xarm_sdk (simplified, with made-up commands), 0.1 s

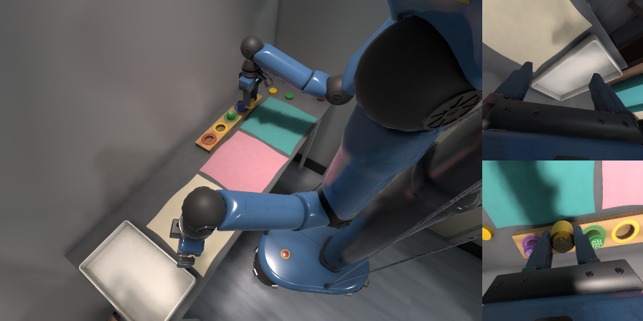R 507 -134 103, 0 0 -100, 0 100 0, 37. L 311 444 158, 27 19 -95, -56 83 0, 94. Base. Camera 107 490 748, 33 -46 -83, -82 -58 -1
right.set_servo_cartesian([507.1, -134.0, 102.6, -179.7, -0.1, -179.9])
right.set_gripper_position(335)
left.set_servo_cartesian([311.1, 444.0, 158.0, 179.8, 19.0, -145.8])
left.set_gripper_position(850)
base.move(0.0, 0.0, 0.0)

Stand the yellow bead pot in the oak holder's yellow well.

right.set_servo_cartesian([523.0, -94.3, 102.9, -180.0, 0.1, -179.9])
right.set_gripper_position(281)
base.move(0.0, 0.1, 0.0)
